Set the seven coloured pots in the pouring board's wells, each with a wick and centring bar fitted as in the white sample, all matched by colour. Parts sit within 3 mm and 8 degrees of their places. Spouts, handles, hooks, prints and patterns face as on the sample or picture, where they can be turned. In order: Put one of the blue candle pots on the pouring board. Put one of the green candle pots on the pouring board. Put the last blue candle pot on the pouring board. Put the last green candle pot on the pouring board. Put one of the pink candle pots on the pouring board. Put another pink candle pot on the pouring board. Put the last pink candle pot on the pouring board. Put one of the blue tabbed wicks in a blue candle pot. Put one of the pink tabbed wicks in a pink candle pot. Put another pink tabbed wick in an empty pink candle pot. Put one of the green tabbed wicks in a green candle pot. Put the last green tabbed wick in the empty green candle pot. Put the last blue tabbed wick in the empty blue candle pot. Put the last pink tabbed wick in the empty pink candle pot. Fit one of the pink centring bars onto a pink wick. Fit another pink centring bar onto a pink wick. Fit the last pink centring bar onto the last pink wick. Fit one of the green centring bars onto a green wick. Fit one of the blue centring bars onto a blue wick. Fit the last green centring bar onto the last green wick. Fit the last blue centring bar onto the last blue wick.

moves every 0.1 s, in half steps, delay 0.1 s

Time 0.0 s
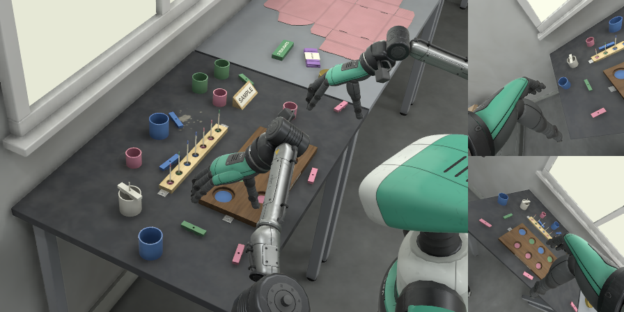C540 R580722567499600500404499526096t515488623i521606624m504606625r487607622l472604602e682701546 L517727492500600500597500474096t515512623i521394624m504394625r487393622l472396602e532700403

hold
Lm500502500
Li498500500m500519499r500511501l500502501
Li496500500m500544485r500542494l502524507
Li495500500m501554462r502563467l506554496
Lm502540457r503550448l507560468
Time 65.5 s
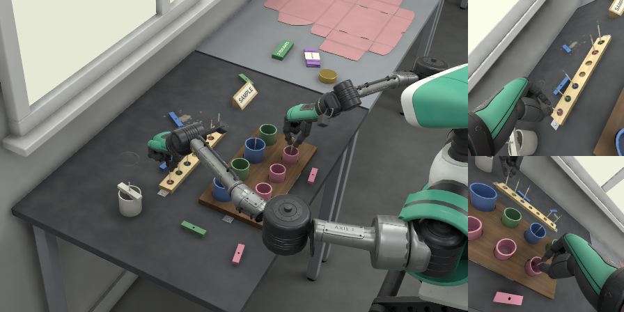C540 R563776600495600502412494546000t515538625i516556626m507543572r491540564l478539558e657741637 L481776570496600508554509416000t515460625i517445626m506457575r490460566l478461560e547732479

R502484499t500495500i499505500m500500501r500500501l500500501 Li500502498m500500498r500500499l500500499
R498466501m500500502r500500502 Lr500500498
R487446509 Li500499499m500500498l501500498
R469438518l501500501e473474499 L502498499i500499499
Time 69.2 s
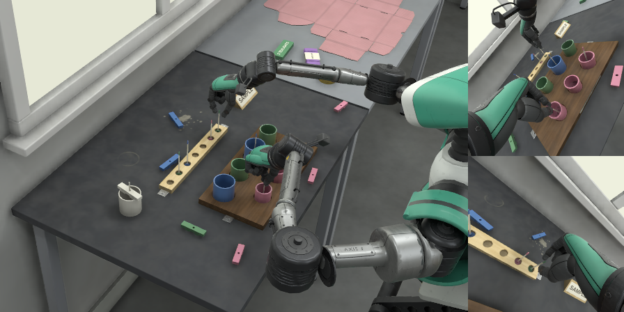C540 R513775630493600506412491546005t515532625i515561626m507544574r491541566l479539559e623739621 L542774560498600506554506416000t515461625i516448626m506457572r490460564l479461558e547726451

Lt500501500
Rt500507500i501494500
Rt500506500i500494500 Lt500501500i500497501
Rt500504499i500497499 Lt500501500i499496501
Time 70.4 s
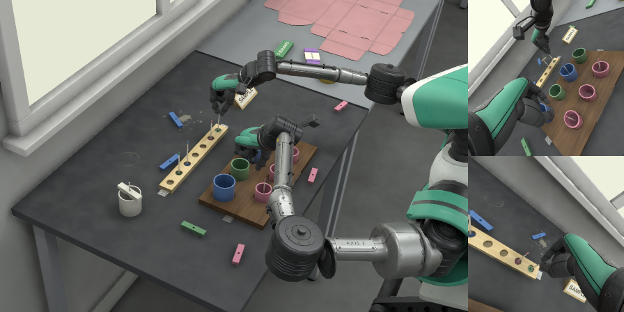C540 R513773630493600506412491546000t515540625i516555626m507544572r490540564l479539558e623738621 L529761564498600506554506416006t515468624i515439625m507457574r490460566l478461560e547721456

R522448493 L374500548501500502500
R551438486 L372498549502500503500
R585450476 L374502548502500503500
R607460471e586494552 L380510547503500505500
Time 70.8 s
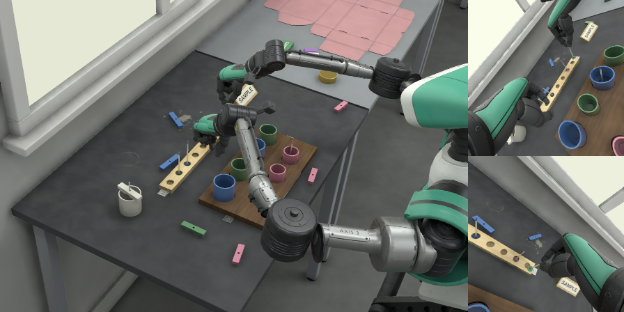C540 R522762627492600506412490546000t515540625i516555626m507544572r490540564l479539558e630736627 L503761574498600506554507416006t515468624i515438625m507457574r490460566l478461560e546723471

R614468467497500499500e590492547 L394522542
R606474469 L426542529
R590482473499500498500 L458554515
R561496480 L482554505
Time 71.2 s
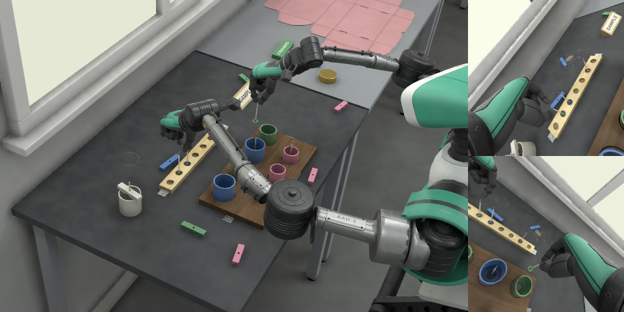C540 R543757622491599505412490546000t515540625i516555626m507544572r490540564l479539558e647735635 L487769580497600507554508416006t515468624i515438625m507457574r490460566l478461560e548728486

R535508487 L494540502
R516510495 L498520501
L500508500
hold
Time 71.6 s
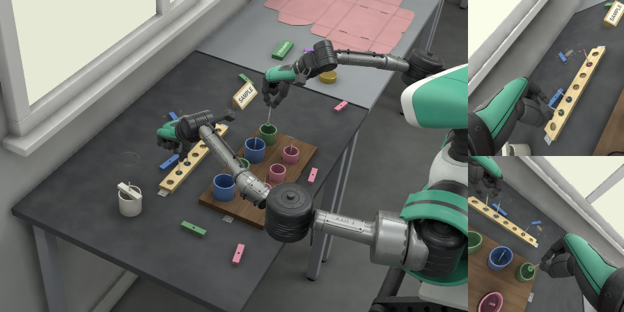C540 R548759620492600505412491546000t515540625i516555626m507544572r490540564l479539558e651736636 L486774580496600507554508416006t515468624i515438625m507457574r490460566l478461560e548731486

hold
hold
R500510500
R502524499
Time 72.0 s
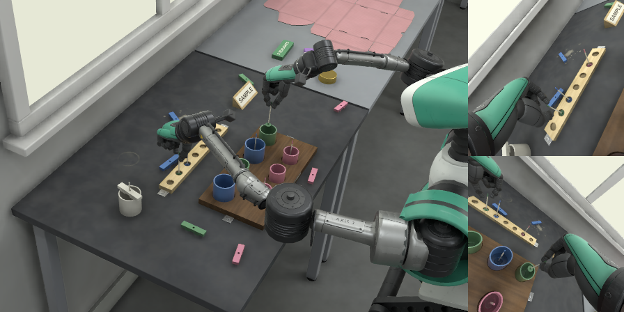C540 R548759620492600505412491546000t515540625i516555626m507544572r490540564l479539558e651736636 L486774580496600508554508416006t515468624i515438625m507457574r490460566l478461560e548731486

R502544499501500497500
R500554500502500496500
R499554498
R502540499
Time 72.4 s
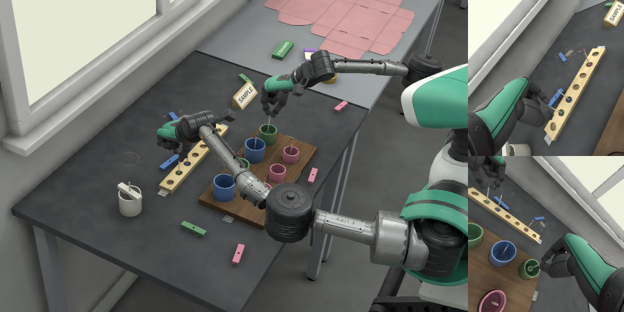C540 R548769620494600506412492546000t515540625i516555626m507544572r490540564l479539558e651739636 L486774580496600507554508416006t515468624i515438625m507457574r490460566l478461560e548731486

R502526499
R502518499e503498501
hold
R500502500
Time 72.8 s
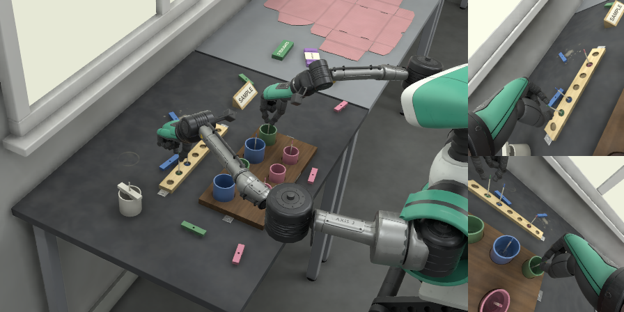C540 R548773620494600506412492546000t515540625i516555626m507544572r490540564l479539558e652740636 L486774580496600508554509416006t515468624i515438625m507457574r490460566l478461560e548731486

hold
hold
hold
Rt500501500i500499500 L503500501t500495500i500505500
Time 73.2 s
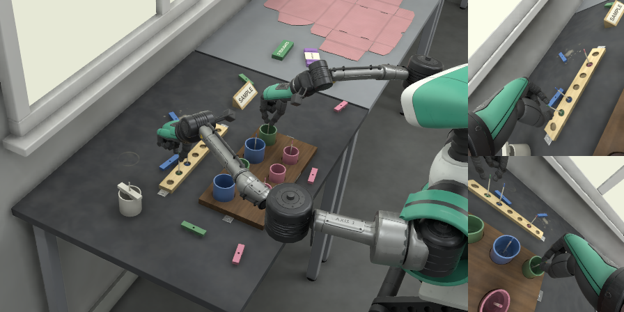C540 R548774620494600506412492546000t515540625i516555626m507544572r490540564l479539558e652740636 L486774580496600507554508416006t515468624i515438625m507457574r490460566l478461560e548731486

Rt500499500i500499500
Ri500501500 Lt501495500i501505500
Rt500498500i500502500 Lt500495500i501506500
Rt500498500i500503500 Lt500496500i501505500
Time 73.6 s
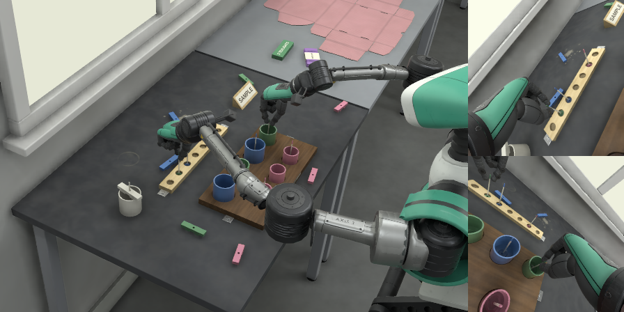C540 R548774620494600506412492546000t515539625i516556626m507544572r490540564l479539558e652740636 L486774580496600507554508416000t515462624i516444626m507457574r490460566l478461560e548731486

Rt500497500i499503500 Lt500496500i501505499
R500488500t500493500i499505500m500500501r500500501l500500501 Lt500498499i500503499
R500474500m500500502 Lm500500499r500500499l501500499
R500452504498500497500r500500502 Lr500500498
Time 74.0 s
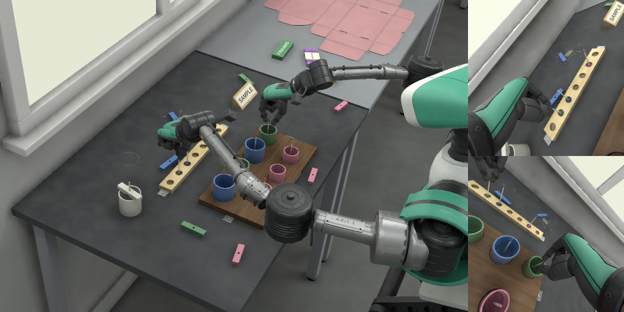C540 R548771620494600506412492546005t514533625i515561626m507544573r490540565l479539559e652739636 L486774580496600507554508416000t515462624i516446626m507457574r490460566l479461559e548731486

R502440511496500493500l500500501 Lm500500498l500500498
R507448529493500493500t501500500 L500490500
R509468544492500491500 L503478501e501484497
R510486546 L512458500e498474489
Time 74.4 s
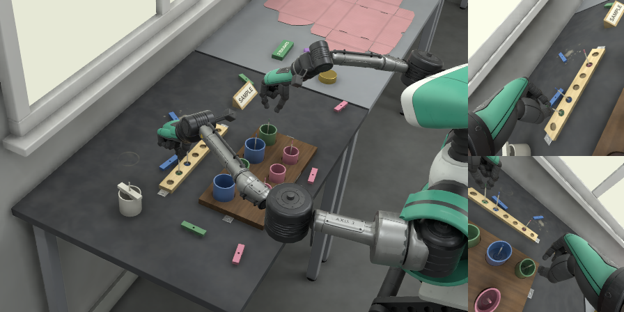C540 R549762625499600501411499546006t515531625i515562626m507544574r490540566l478539560e651736636 L487773580496600508554509416000t515462624i516446626m507457572r490460564l478461558e548730486

R508494535 L528444499e496470479
R506500517500500500500 L563442498e493468457
L596450497e491468446
L620462494e494470442
